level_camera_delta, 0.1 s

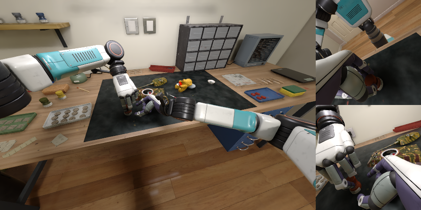R -92 329 353, -86 50 -6, -7 0 100, 27, tips 15 16 122, 15 79 123, 6 36 87, -8 32 78, -18 32 71. L -141 311 348, 0 100 0, -50 0 87, 22, tips 15 -28 122, 24 -63 123, 6 -65 123, -8 -31 76, -18 -32 68. Camera 356, 0 66 75, 100 0 0

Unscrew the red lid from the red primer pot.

R500500500500500500501t500500501i500501499m500500499r500500500l500500501 L500502500500500500484t501482494i498510497m500510496r500501496l502501496
